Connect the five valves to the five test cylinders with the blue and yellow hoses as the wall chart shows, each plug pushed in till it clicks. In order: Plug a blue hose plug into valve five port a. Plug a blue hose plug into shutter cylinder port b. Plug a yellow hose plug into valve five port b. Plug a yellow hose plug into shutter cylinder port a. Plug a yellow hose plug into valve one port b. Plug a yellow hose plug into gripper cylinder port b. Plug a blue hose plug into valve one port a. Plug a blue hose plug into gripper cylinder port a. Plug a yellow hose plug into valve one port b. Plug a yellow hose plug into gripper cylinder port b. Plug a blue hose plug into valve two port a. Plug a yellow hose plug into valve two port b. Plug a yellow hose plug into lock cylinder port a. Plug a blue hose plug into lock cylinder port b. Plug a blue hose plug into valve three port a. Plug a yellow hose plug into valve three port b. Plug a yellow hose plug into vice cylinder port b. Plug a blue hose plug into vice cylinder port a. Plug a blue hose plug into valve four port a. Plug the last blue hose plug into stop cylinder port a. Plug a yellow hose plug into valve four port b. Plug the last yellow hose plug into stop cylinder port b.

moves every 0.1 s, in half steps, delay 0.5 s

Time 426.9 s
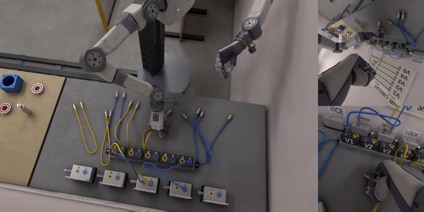C567 R502798340536593489468501405000t518537605i518559606m507544567r490540561l479540554e425709387 L563714372485497401586450489000t514454622i522449626m504451625r487449622l472447609e621691491

R502476502i496488494r500501498
R500482500i503486492
hold
hold
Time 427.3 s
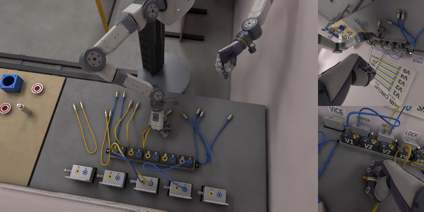C567 R502797340536593489468501405000t517537605i527556606m507544564r490541558l478541552e425708388 L563714372485497401586450489000t514454622i522449626m504451625r487449622l472447609e621691491

R500500500
Rt503516491i504484491r500501500
Rt503517490i504483490
Rt503518490
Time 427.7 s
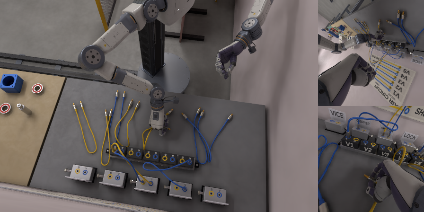C567 R502793340536593488468501405000t517537605i518559607m507545563r490542556l478542551e424706388 L563714372485497401586450489000t514454622i522449626m504451625r487449622l472447609e621691491

hold
R500496498500498500500
R500478498500494502500
R502460498498488504500
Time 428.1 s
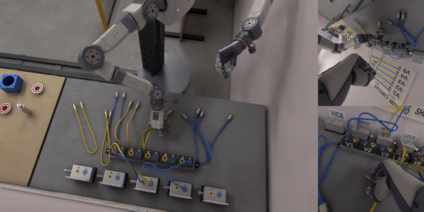C567 R502793340536593489468501405000t517537605i518559607m507545563r490543556l478542551e424706388 L563714372485497401586450489000t514454622i522449626m504451625r487449622l472447609e621691491

R504454500496478508500e490462510
R508456498494468510500e492460510
R508460498495462512500
R508462496495462514500
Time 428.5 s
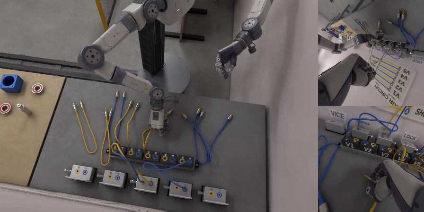C567 R502792340536593489469501405000t517537605i518559607m507545563r490543556l478542551e424706388 L563714372485497401586450489000t514454622i522449626m504451625r487449622l472447609e621691491

R508464496495462514500
R508468496495462512500
R508468496495462512500
R508470496495462512500
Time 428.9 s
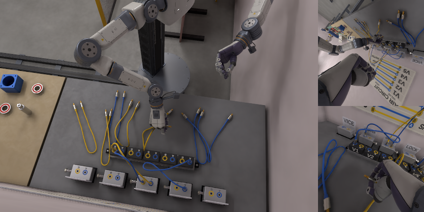C567 R503783339532595492485496401000t517537605i518559607m507545563r490543556l478542551e422699390 L563714372485497401586450489000t514454622i522449626m504451625r487449622l472447609e621691491

R508470494493462512500
R510470494493462512500
R510472494495462512500e502478504
R510474494495462514500e506474502
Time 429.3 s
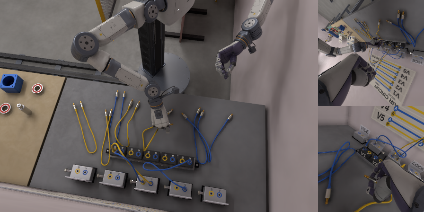C567 R504776339524597496513493401000t517537605i518559607m507545563r490543556l478542551e421693392 L563714372485497401586450489000t514454622i522449626m504451625r487449622l472447609e621691491

R510474494495462514500
R508476494495462514500
R510474494495460512500
R510474494493460512500
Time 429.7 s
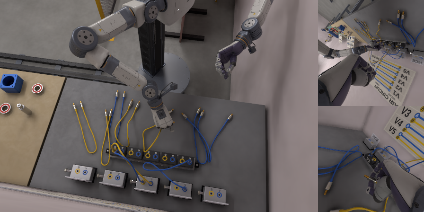C567 R505770338516599497539490409000t517537605i518559607m507545563r490543556l478542551e421687394 L563714372485497401586450489000t514454622i522449626m504451625r487449622l472447609e621691491

R512476491493462512500
R512478489493462514500
R512480489495462514500
R512480489495460512500
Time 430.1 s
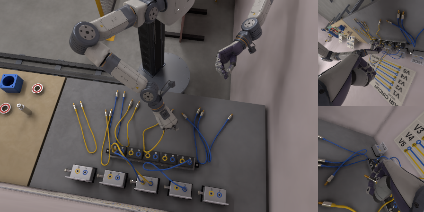C567 R507765336507600496563493423000t517537605i518559607m507545563r490543556l478542551e424681393 L563714372485497401586450489000t514454622i522449626m504451625r487449622l472447609e621691491

R511480487495460512500
R511482485495462512500
R511486485495462514500
R513488483493460514500e509556478
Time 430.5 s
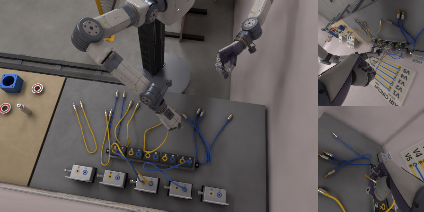C567 R509760334499600492582496443000t517537605i518559608m507545563r490543556l478542551e429675392 L563714372485497401586450489000t514454622i522449626m504451625r487449622l472447609e621691491

R511490479493462514500i504482489e521530477
R509490480493462512500
R511492479490464510500
R513494479484468507500
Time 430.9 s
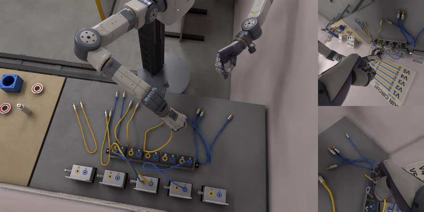C567 R511757331493599488594502467000t517537605i518559608m507545563r490543556l478542551e426686390 L563714372485497401586450489000t514454622i522449626m504451625r487449622l472447609e621691491

R511498479474478499500
R509500480466484492500
R507502480463486488500
R507504480463486490500
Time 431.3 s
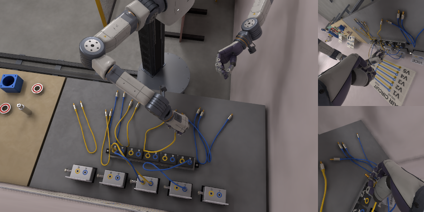C567 R512755328488598482599510490000t518537605i518559608m507545563r490543556l478542551e430692385 L563714372485497401586450489000t514454622i522449626m504451625r487449622l472447609e621691491

R509508480461488490500e471630517
R511510477461488488500e483642519
R507512476463488488500
R507510476463488490500t501517490i504482487
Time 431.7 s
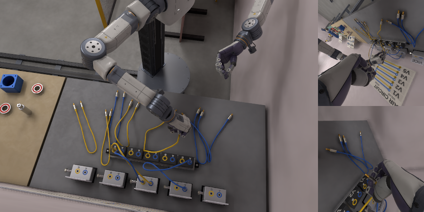C567 R515754322494592461599510506000t518537605i518559608m507545563r490543556l478542551e431693385 L563714372485497401586450489000t514454622i522449626m504451625r487449622l472447609e621691491

R507512476461488490500
R507514474461488490500
R507518472463488490500
R509524468463488490500
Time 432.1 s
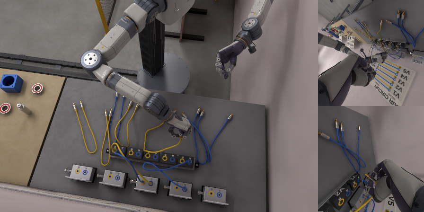C567 R517755316505578438599504513000t518537605i518559608m507545563r490543556l478542551e425716388 L563714372485497401586450489000t514454622i522449626m504451625r487449622l472447609e621691491

R510528463465488490500t503517490i503483490
R512538459469490489500
R510558463482494495500
R509570470
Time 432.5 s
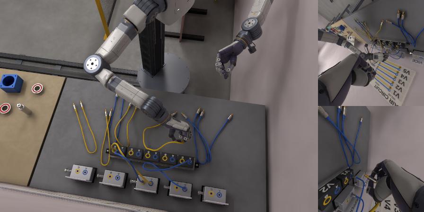C567 R519757310517559421598501521000t517537605i519559607m507545563r490543556l478542551e424730392 L563714372485497401586450489000t514454622i522449626m504451625r487449622l472447609e621691491

R503560470
R498540466
R494520466
R495506472
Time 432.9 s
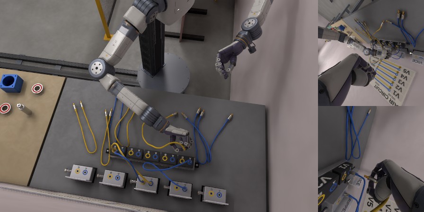C567 R521762303526540412596500528000t516537605i519559607m507545563r490543556l478542551e427740394 L563714372485497401586450489000t514454622i522449626m504451625r487449622l472447609e621691491

R497500484
R500498494500500500500
hold
hold
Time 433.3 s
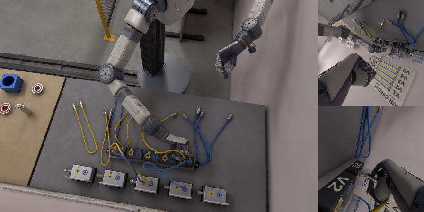C567 R522774296527537411596500529000t516537605i519559607m507545563r490543556l478542551e436751395 L563714372485497401586450489000t514454622i522449626m504451625r487449622l472447609e621691491

R500504498492500498500
R502508496486500497500
R502512498490502496500
R500512500496502498500
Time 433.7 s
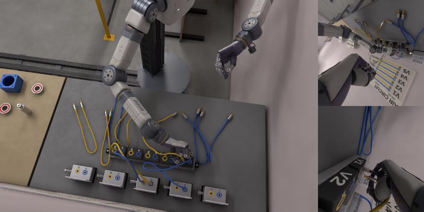C567 R521774293527537411596500529000t516537605i519559607m507545563r490543556l478542551e439753394 L563714372485497401586450489000t514454622i522449626m504451625r487449622l472447609e621691491

R500514500
R500516502
R500512502
R498514502
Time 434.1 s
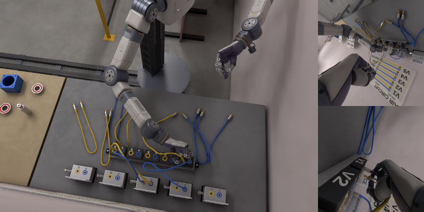C567 R522775292528532409596500529000t516537605i519559607m507545563r490543556l478542551e441756395 L563714372485497401586450489000t514454622i522449626m504451625r487449622l472447609e621691491

hold
hold
hold
R500504502506500502500
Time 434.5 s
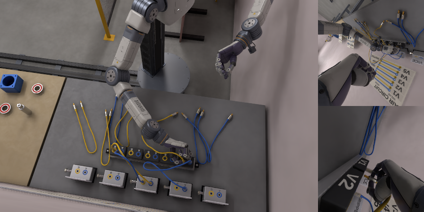C567 R521777293527531409596500529000t516537605i519559607m507545563r490543556l478542551e442759397 L563714372485497401586450489000t514454622i522449626m504451625r487449622l472447609e621691491

R498508504514500503500t504519488i504481488
R496512504512500503500
R496514504i504481488
R498512504t503514492i503486492m500500502r500499502l500499501
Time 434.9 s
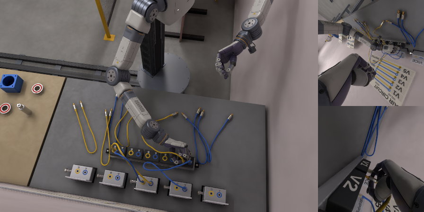C567 R521778293527531409596500529000t516537605i519559607m507545563r490543556l478542551e442760398 L563714372485497401586450489000t514454622i522449626m504451625r487449622l472447609e621691491

R498506504t502504497i501495497m500499507r500499503l500499503
R500484504t502496501i500502500m500500508r500498508l501497506
R502466504t502496501i500503500r500498507l501498508e477468489
R502464502t501497500m499501503l501499507
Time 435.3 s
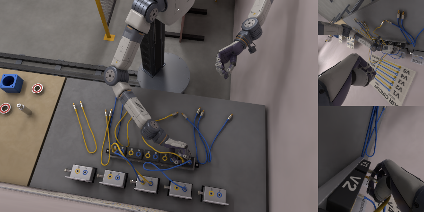C567 R521779293527537411596500528000t516537606i518559607m507545563r490543556l478542551e441757396 L563714372485497401586450489000t514454622i522449626m504451625r487449622l472447609e621691491

R502482502m499500502r500500502l500500505
Rr500500502l500500501
hold
Rt499505500i500495500m500499502
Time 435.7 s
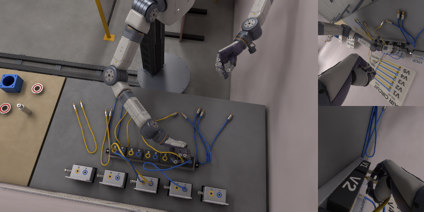C567 R521778294526537411596500528003t518534607i518560607m507544570r490541562l479539555e440756396 L563714372485497401586450489000t514454622i522449626m504451625r487449622l472447609e621691491

hold
Rt499503500i500495500
Rt500498500i501495500
Ri501495500
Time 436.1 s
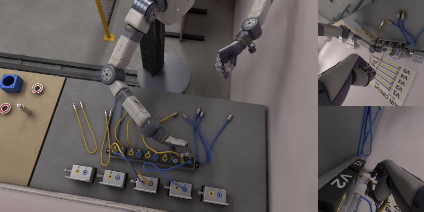C567 R521774294527537411596500528006t518532606i518562608m506544573r490540566l479539561e437752394 L563714372485497401586450489000t514454622i522449626m504451625r487449622l472447609e621691491

Rt501503498i501496498r500500499l500500499
Rt501512494i502491494m500500497r500500497l500500497
Rt502518490i503486490l501500497
Rm500500497r500500497
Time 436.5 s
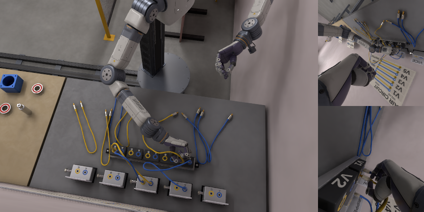C567 R521775294527537411596500529001t517535607i518557608m506543574r490540566l479539560e437752394 L563714372485497401586450489000t514454622i522449626m504451625r487449622l472447609e621691491

R498506500t502519489i502483489m500500497r500500497l501501497
R500510500m500500497
R500516500m500500497r500500497l500500498
R498522498t503521487i504481487m500500497r500500497l500500498
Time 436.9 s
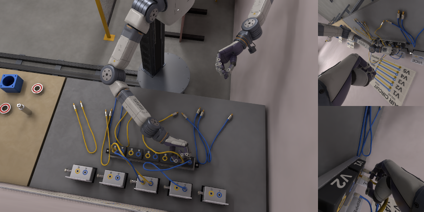C567 R521774294527537411596500529001t518533607i520556608m506543573r490540564l479539558e438752394 L563714372485497401586450489000t514454622i522449626m504451625r487449622l472447609e621691491

R498524498t504523485i505480485m500500497l500500498
R496526498t504523485m500500497r500501497l500501498
R496532498m500500497l500501498
R496534496i505480485m500501498
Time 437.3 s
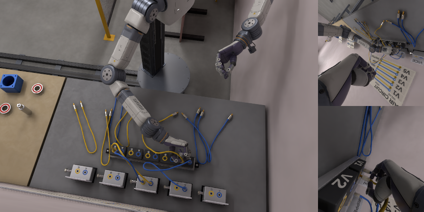C567 R521775294527537411596499528000t517534607i519555609m506543569r490540561l479540555e438753395 L563713372485497401586450489000t514454622i522449626m504451625r487449622l472447609e621691491

R498536498r499501498l500501499
R496534498
hold
R496534496
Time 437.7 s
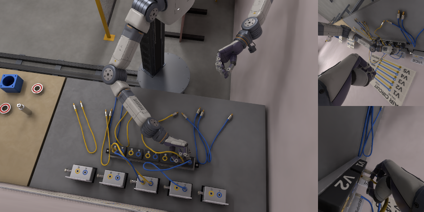C567 R521776294527536411596499528000t516536607i519555608m506543565r490541558l479540553e439754395 L563713373485496401586450489000t514454622i522449626m504451625r487449622l472447609e621691491

R496534496
hold
hold
R498518498t504520487i504480486m500501499r500501499
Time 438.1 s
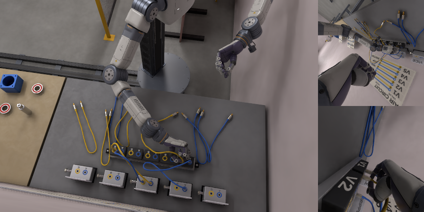C567 R521777294527536410596499528000t516536606i519555608m506544563r490542556l478541551e440756396 L563713373485496401586450489000t514454622i522449626m504451625r487449622l472447609e621691491

R500504500t504519488i504481487
R500500500t503513492i503487491m500500502r500500502l500500501
R498500500500498502500t502503498i501499497m500499506r500497504l501498505
R498502500t500494500i499508499m500500507r500498508
Rt500492501i499510499m500499504r500499507l501498506
Rt500492502i499509500m500500502r500500506
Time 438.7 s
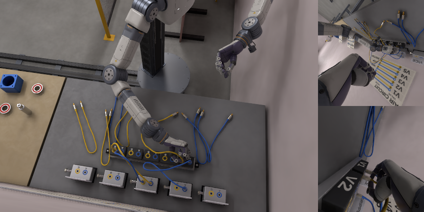C567 R521777295527537411596499528000t516536606i519555608m506545563r490543556l478541551e440756396 L563713373485496401586450489000t514454622i522449626m504451625r487449622l472447609e621691491

Rt500495500i499503500m500500502
Ri500500501m500500505l500500501
R498498504t499491499i499506501
R495492516t497480504i498517507m500500502
